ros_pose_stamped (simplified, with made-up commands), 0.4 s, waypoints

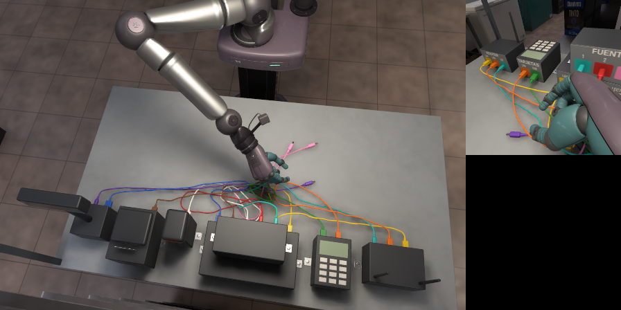R 477 163 926, -13 69 -71, 97 23 5, 13, tips 15 27 124, 15 67 125, 6 44 74, -10 40 66, -21 39 60. Base. Camera 872 137 1950, -38 -13 -91, -17 98 -7
pose: {position: {x: 0.4766, y: 0.1628, z: 0.9262}, orientation: {x: -0.564, y: -0.732, z: -0.254, w: 0.284}}
gripper: {position: 0.0131}
thumb: {thumb_x: 0.0152, thumb_y: 0.0271, thumb_z: 0.1244}
index: {index_x: 0.0151, index_y: 0.0669, index_z: 0.1254}
middle: {middle_x: 0.0059, middle_y: 0.0436, middle_z: 0.0742}
ring: {ring_x: -0.0099, ring_y: 0.0404, ring_z: 0.0659}
little: {little_x: -0.0215, little_y: 0.0387, little_z: 0.0596}
base: {forward: 0.0000, left: 0.0000, turn_left: 0.000}

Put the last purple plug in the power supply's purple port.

pose: {position: {x: 0.4685, y: 0.2065, z: 0.8508}, orientation: {x: -0.542, y: -0.747, z: -0.249, w: 0.294}}
gripper: {position: 0.0126}
thumb: {thumb_x: 0.0149, thumb_y: 0.0267, thumb_z: 0.1244}
index: {index_x: 0.0152, index_y: 0.0665, index_z: 0.1260}
middle: {middle_x: 0.0057, middle_y: 0.0438, middle_z: 0.0745}
ring: {ring_x: -0.0100, ring_y: 0.0405, ring_z: 0.0659}
little: {little_x: -0.0213, little_y: 0.0387, little_z: 0.0597}
base: {forward: 0.0000, left: 0.0001, turn_left: 0.000}
